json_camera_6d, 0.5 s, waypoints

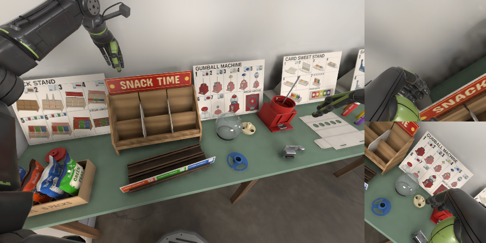R 374 17 328, -1 70 71, -31 -68 67, 96, tips 15 -12 123, 21 106 124, 4 106 125, -13 107 122, -28 104 102. L -256 -224 576, 10 80 59, 22 56 -80, 40, tips 15 -19 124, 21 -74 125, 4 -74 125, -12 -74 122, -28 -77 109. Base. Head 9 45. Camera 582, 0 -70 -71
{"right": {"position": [0.374, 0.017, 0.328], "rotation": [-0.951, 0.210, -0.228, -0.310, -0.677, 0.667], "gripper": 0.096, "thumb": [0.015, -0.012, 0.123], "index": [0.021, 0.106, 0.124], "middle": [0.004, 0.106, 0.125], "ring": [-0.013, 0.107, 0.122], "little": [-0.028, 0.104, 0.102]}, "left": {"position": [-0.256, -0.224, 0.576], "rotation": [0.969, -0.210, 0.126, 0.225, 0.558, -0.798], "gripper": 0.040, "thumb": [0.015, -0.019, 0.124], "index": [0.021, -0.074, 0.125], "middle": [0.004, -0.074, 0.125], "ring": [-0.012, -0.074, 0.122], "little": [-0.028, -0.077, 0.109]}, "base": [0.000, 0.000, 0.000], "head": [0.158, 0.787]}

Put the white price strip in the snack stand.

{"right": {"position": [0.375, 0.018, 0.328], "rotation": [-0.951, 0.210, -0.229, -0.310, -0.678, 0.667], "gripper": 0.096, "thumb": [0.015, -0.012, 0.123], "index": [0.021, 0.106, 0.124], "middle": [0.004, 0.106, 0.125], "ring": [-0.013, 0.107, 0.122], "little": [-0.028, 0.104, 0.102]}, "left": {"position": [-0.255, -0.224, 0.575], "rotation": [0.970, -0.210, 0.126, 0.225, 0.559, -0.798], "gripper": 0.040, "thumb": [0.015, -0.020, 0.124], "index": [0.022, -0.074, 0.125], "middle": [0.004, -0.074, 0.125], "ring": [-0.012, -0.074, 0.122], "little": [-0.028, -0.076, 0.109]}, "base": [0.020, -0.046, 0.285], "head": [0.157, 0.787]}
